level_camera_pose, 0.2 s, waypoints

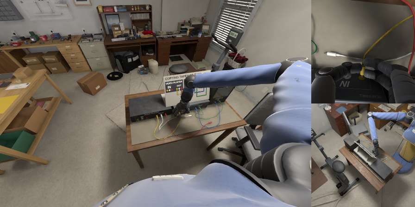R 215 762 542, -1 100 5, -97 0 -25, 2, tips 0 -14 159, 15 10 160, -15 12 161. Base. Camera 808, 0 75 66, 100 0 0
R554691386499600505403500475002t500500500i500500500m500500500 B500500500

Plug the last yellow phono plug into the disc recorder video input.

R553690387499600505403500475000t500515490i500487492m500486493
